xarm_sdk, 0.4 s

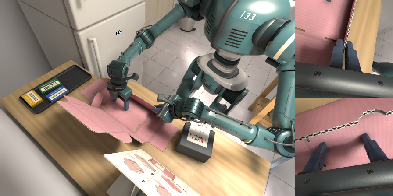R 543 -110 15, 4 1 -100, -28 96 0, 69. L 436 25 57, 15 -69 -71, -90 -39 19, 6. Base. Camera 728 334 647, -39 -50 -78, -83 56 6
right.set_servo_cartesian([543.2, -109.8, 15.0, -180.0, 2.5, -163.5])
right.set_gripper_position(536)
left.set_servo_cartesian([435.6, 25.4, 56.9, 165.4, -42.5, -56.6])
left.set_gripper_position(50)
base.move(0.0, 0.0, 0.0)

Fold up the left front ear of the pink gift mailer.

right.set_servo_cartesian([539.3, -108.0, -0.8, -180.4, 1.6, -164.0])
right.set_gripper_position(543)
left.set_servo_cartesian([467.4, 34.1, 40.2, 128.3, -26.9, -30.4])
left.set_gripper_position(60)
